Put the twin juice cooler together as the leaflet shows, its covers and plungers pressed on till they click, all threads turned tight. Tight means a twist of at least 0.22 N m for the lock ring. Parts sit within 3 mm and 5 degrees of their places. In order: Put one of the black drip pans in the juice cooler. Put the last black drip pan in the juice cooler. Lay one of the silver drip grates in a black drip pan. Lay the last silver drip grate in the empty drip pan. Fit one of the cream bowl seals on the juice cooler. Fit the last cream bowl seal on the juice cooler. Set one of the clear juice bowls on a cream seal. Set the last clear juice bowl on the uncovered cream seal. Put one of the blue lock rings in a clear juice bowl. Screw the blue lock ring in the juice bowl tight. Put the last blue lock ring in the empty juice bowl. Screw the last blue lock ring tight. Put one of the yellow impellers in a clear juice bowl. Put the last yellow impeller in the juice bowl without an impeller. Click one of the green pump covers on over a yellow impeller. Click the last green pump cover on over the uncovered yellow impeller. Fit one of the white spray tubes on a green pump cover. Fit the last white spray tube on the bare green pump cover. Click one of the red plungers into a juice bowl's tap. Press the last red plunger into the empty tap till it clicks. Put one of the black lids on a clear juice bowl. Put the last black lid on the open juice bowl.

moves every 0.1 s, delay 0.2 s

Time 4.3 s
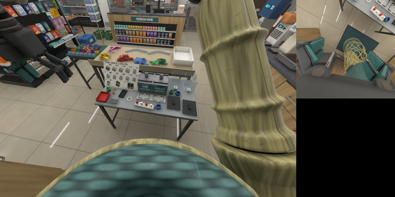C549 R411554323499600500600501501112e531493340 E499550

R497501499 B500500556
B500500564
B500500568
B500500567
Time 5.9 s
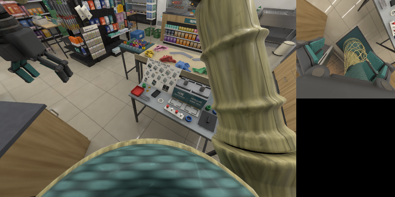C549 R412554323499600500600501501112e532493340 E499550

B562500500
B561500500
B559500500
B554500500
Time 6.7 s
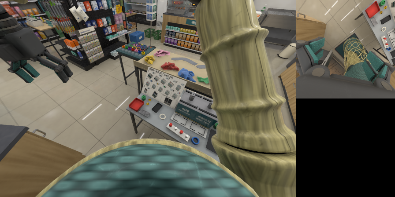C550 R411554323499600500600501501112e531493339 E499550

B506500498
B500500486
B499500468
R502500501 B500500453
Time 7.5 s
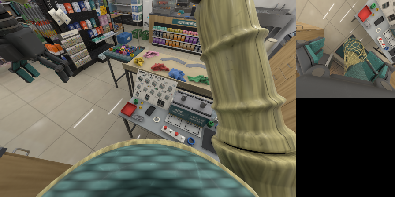C550 R412554323499600500600501501112e531493339 E499550

B500500485
R498502500
hold
hold
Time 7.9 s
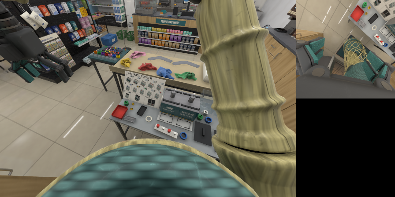C549 R412554323499600500600501501112e531494340 E499550

hold
hold
hold
hold
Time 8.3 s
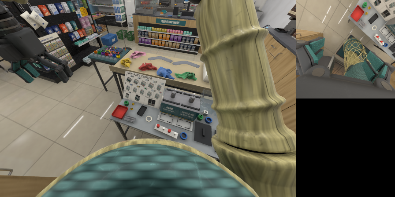C549 R412554323499600500600501501112e531494340 E499550

hold
hold
E498501
E482501
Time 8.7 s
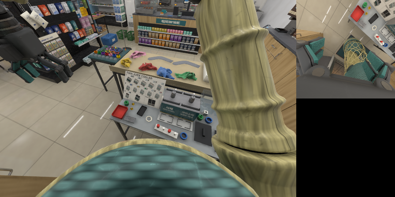C549 R412554323499600500600501501112e532494340 E499550

E456500
E432500
E426500
E442500
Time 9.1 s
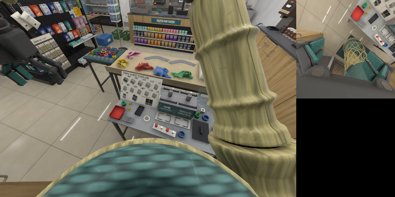C550 R406554317499600500600501507112e524493342 E495550

hold
hold
hold
hold
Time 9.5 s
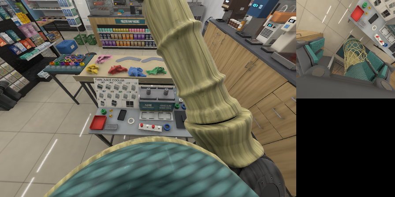C550 R387554290499600500594501533112e495493345 E480550

hold
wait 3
R498501501500500501500
R496502503501501502500
R493503505501502504500
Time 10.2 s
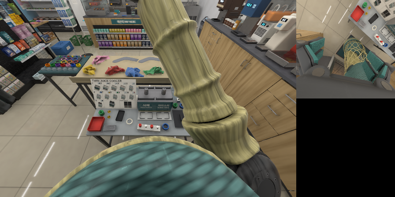C550 R386554288499600500594501535112e493494345 E479550

R490503506501502506500
R487503508502502507500
R484503510502503509500
R482504511502504510500
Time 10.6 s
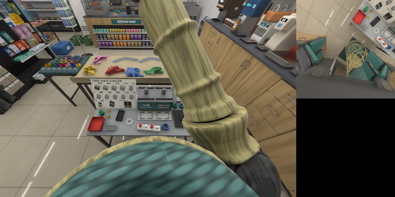C550 R381555291491600502594508532112e494494345 E479550

R480503513502503512500
R477502516503503514500
R476500517503503515500
R474498517503503516500
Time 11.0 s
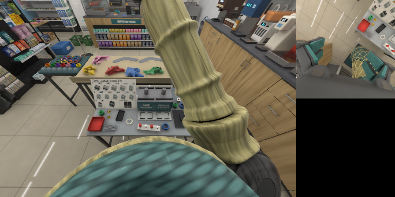C550 R374556296477597505594521528112e495494346 E479550

R473497517502502517500
R472496518502501518500
R472493517502500520500
R473490515502499520500
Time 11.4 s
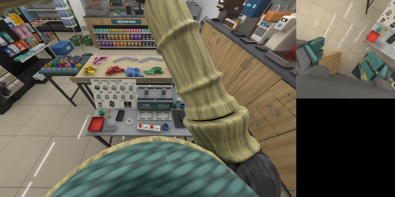C550 R362555303455589510587541526112e497495348 E479550

R475488514502497520500
R476487512502495521500e510502507
R478486509501494521500e510500505
R482485504501492520500e510502506
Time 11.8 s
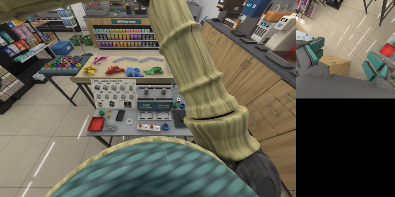C550 R351551310431572511571564530112e500497351 E479550

R486485500501489519500e510504508
R490486497501487518500e511504508
R494489492500485517500e511504508
R500492488500484515500e511505509
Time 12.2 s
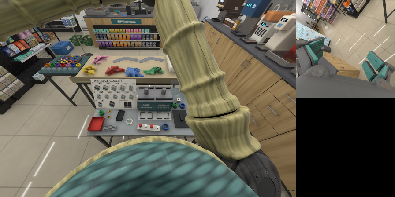C550 R343544311413549501546580539112e504497354 E479550

R506495486501482513500e511506510
R511500487501481510500e512506510
R516505491500480507500e513507510
R519510499500481504500e514506509
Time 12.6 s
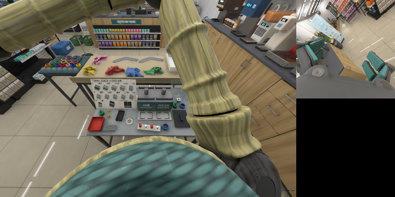C550 R344541306407530478517586548112e508499357 E479550

R521514510500484501500e515506509
R522518523500487497500e517505509
R523523535500490494500e518505509
R523526548500493491500e519506509
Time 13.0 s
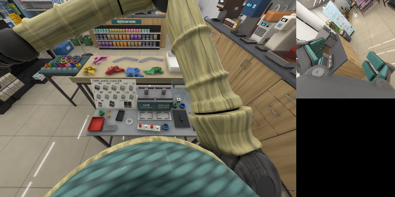C550 R353545308414526456501586550112e515501361 E479550

R524529558501497489500e520506509
R527532566501500486500e521506509
R531534571501503484500e521506508
R534537575502505483500e521505507
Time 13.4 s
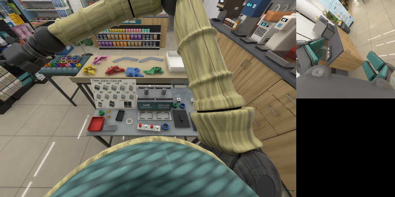C550 R363557329423538449508586551112e523505365 E479550

R538538576502507482500e520506507
R542539575503508480500e520506507
R547539574503510479500e519506506
R551538573503512479500e519504504
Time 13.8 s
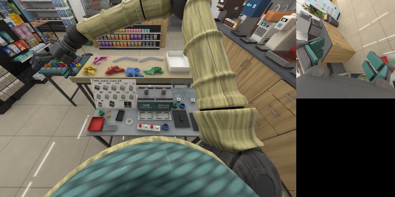C550 R379573361431558456534579551112e533508370 E479550

R554537571503512479500e518505504
R556535568504513479500e516505504
R557533565504514480500e515504503
R558530561504514481500e515505503
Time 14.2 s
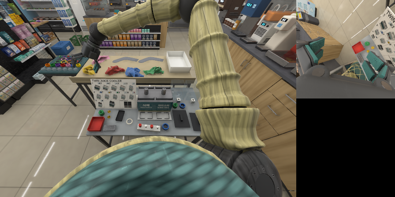C550 R402589392446578469564562545112e542512372 E479550

R558526556504515481500e514504502
R558523552504515482500e513504502
R556520547505514483500e512504502
R553517543505513485500e510502501
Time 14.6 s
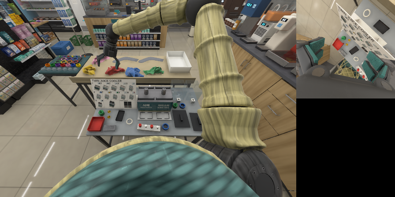C550 R428601418465592482587539531112e549515374 E479550

R549514538504512486500e509503501
R545511532504512487500e508503501
R541509528504511489500e507502501
R536507524504509491500e506502501
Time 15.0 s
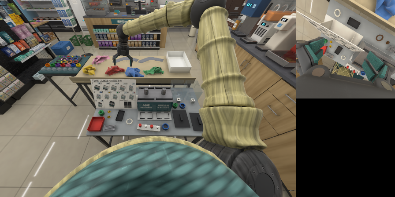C550 R450609436484598493597517515112e555517375 E479550

R529505519503507492500e505502500
R523504514502506494500e503501500
R517503510502505495500e502500500
R511502507502503497500e501500500
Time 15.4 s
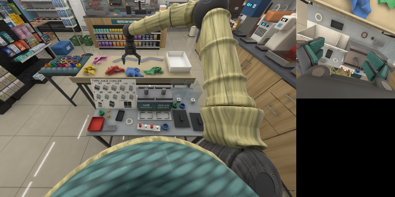C550 R466611446496600498600504503112e558518375 E479550

R505501503501501498500
hold
hold
hold
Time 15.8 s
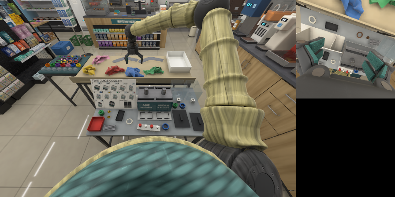C550 R470612448500600500600500499112e559518375 E479550

hold
B500500501
B500500510
B500500527
R497501499 B500500542
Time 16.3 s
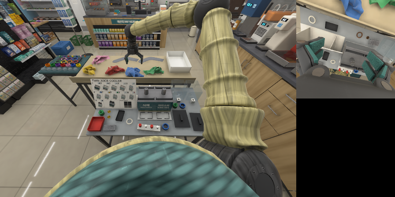C550 R470612448500600500600500499112e559518375 E479550

R495501499 B500500546
B500500539
B500500523
hold
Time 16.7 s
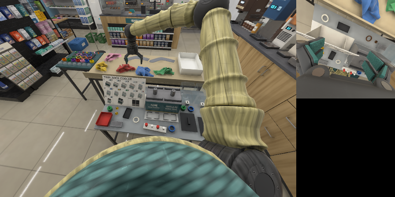C550 R469612448500600500600500499112e561518374 E479550

R504500501
hold
hold
hold
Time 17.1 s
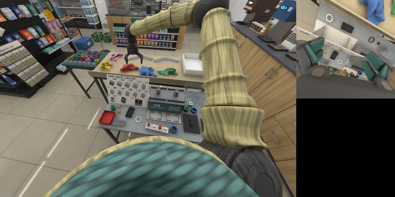C550 R470612448500600500600500499112e558518375 E479550

hold
hold
hold
hold
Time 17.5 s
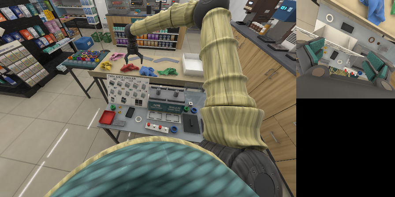C550 R470612448500600500600500499112e558518375 E479550

R500501500500501500460
R502505501500504500460
R505511503500508500460
R508517505500513500460
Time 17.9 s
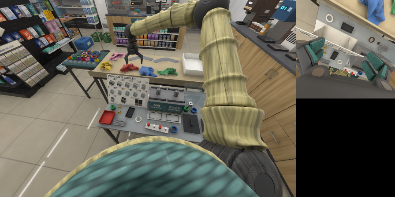C550 R470612449500600500600500497105e558518375 E479550

R509521506500517500460
R510523506500518500468
R509523506500518500500e500509504
R508523506500518500500e500510504
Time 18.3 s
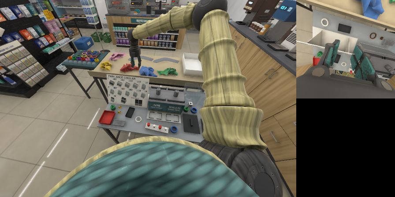C550 R474620451500600500597500476032e558520376 E479550

R508524507501518500500e498509504
R507523507501518500500
R506523506500518500500
R504523506500518500500
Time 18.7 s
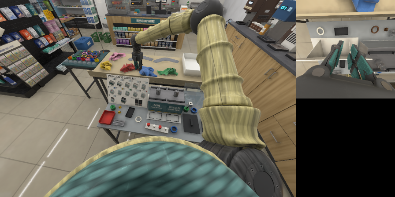C550 R477630454500600500587500451024e557524378 E479550

R504524506500519500500
R503526507501519500500e493513505
R503529507501518500500
R501532508500518500500
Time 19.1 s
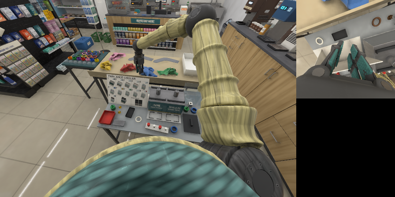C550 R479640457500600500570500428024e554527379 E479550

R500535508500518500500
R498536509501518500500e485523507
R496537509501518500500e485526507
R494537509500518500500
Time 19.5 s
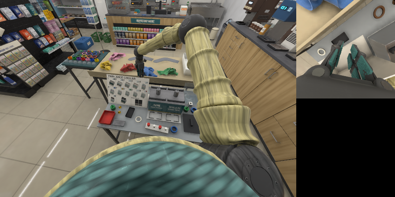C550 R480655461500600500547500412024e549535382 E479550

R493537509500518500500
R491537508501518500500
R490537508501518500500
R489537508501518500500e480533502
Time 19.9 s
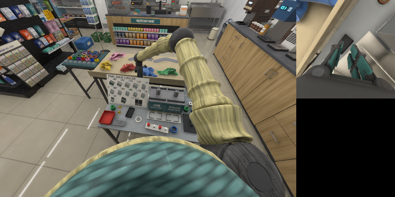C550 R477671465500600499521499402024e541547385 E479550

R490537508501518500500e481534501
R491532507501515500500e484531500
R493524505501512500500e487523499
R496513503
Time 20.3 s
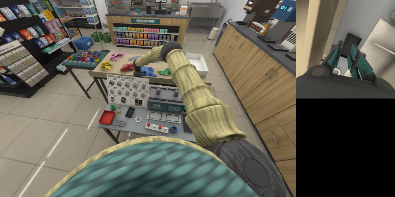C550 R473687468500600499494499400024e531562386 E479550

R499504501501502500500
hold
hold
hold
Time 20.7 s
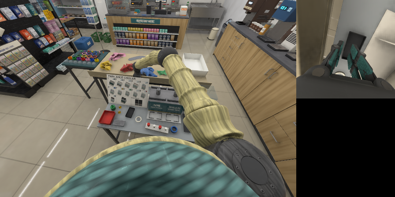C550 R471692470500600500485500401024e527569386 E479550

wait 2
R499507500
R499515500
R498523499
R498526500
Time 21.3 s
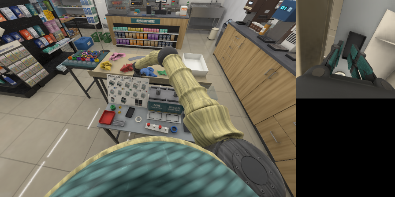C550 R471693470500600500486500401024e527570386 E479550

R499522500500500500500
R500514500
hold
R500502499
